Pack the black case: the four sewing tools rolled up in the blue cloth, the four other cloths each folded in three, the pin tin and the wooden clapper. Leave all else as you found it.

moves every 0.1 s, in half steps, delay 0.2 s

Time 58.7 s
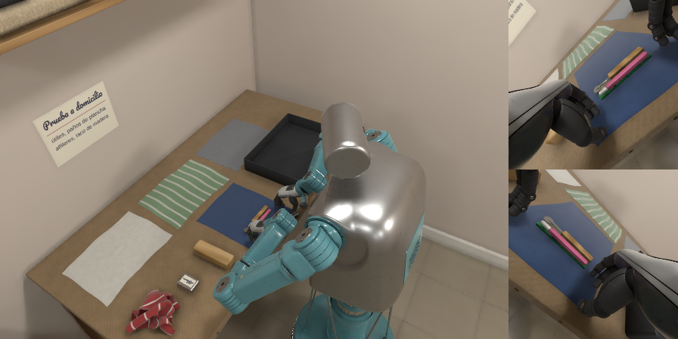C542 R516790508499600501418499557041t516521624i521584625m504570625e569746559 L489790469499600501582501443020t516470623i521437624m505433624e466756397

Rt500504500i500497500m500498500
Rt501519495i500490498m500493498
Rt500501500i500497500m500501500
R500502500t500506499i500493499m500499500 L500502500
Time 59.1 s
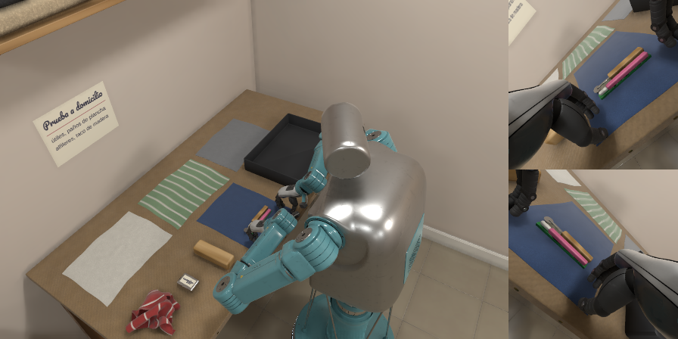C542 R516790508499600501418499557031t516525624i521573625m504568625e569746559 L489790469499600501582501443029t515475624i521431625m505431625e466756397

R500508500502500501500t499491502i500501501m500504501 L500508500
R499512502 L499512502502500501500
R496514502e499500502 L497516501
R496516502i500501500e502500501 L497516501
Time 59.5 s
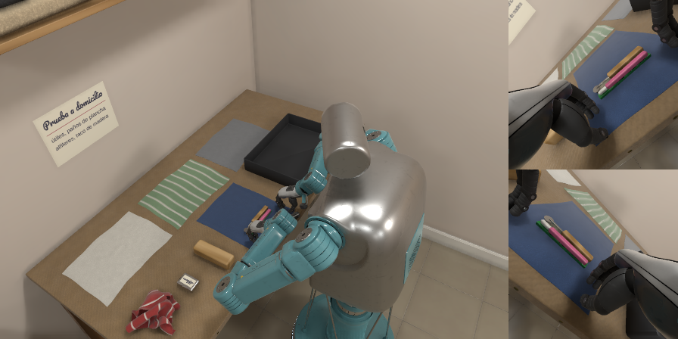C542 R516791508499600501418498557024t515528624i521567625m504568625e569746559 L489791469499600501582501443030t515476624i521431625m505431625e467756397

R496518502e503502499 L499518502
R499516502499500502500 L499514502
R499512502 L499512502
R499508502 L499508502
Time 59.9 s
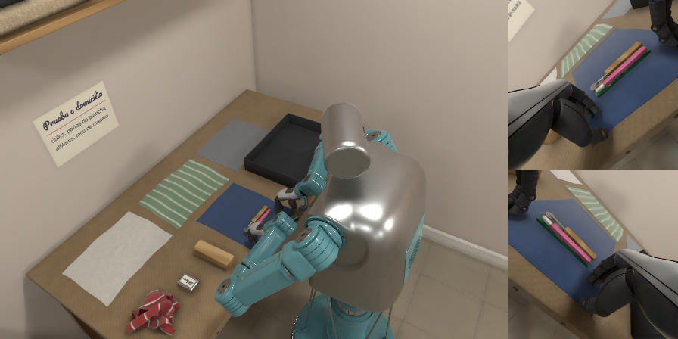C542 R516794508498600501418498557030t515524624i521569625m504570625e570746559 L489795469498600501582502443030t515476624i521431625m505431625e467757395

L500504500
R500502500
hold
hold
Rt501504500i500497500m500499500 Lt500496499i500502499m500502499
